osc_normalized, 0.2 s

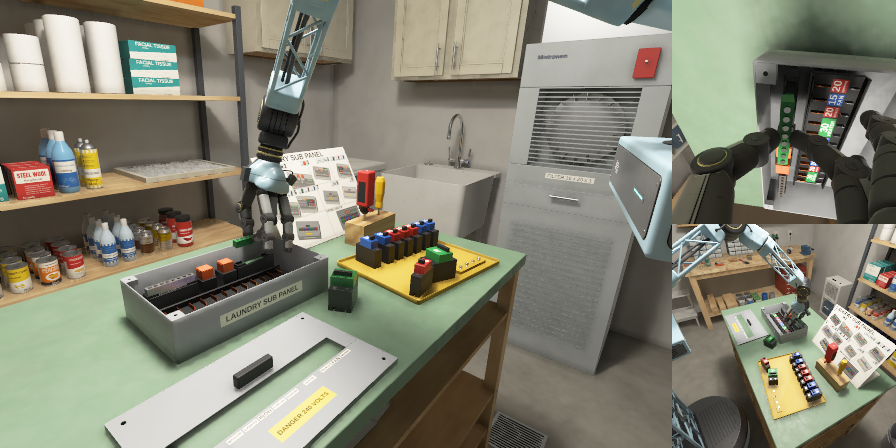R 858 -25 122, 14 22 -97, -98 20 -9, 9, tips 0 -16 175, 30 95 176, 0 16 178, -30 94 176. Camera 252 626 424, 47 -82 -31, -86 -50 1

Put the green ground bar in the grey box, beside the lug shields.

[0.004, 0.004, -0.004, -0.003, -0.005, -0.007, 1.00, 0.000, 0.000, 0.000, 0.000, 0.000, 0.000, 0.000, 0.000, 0.000, 0.000, 0.000, 0.000]
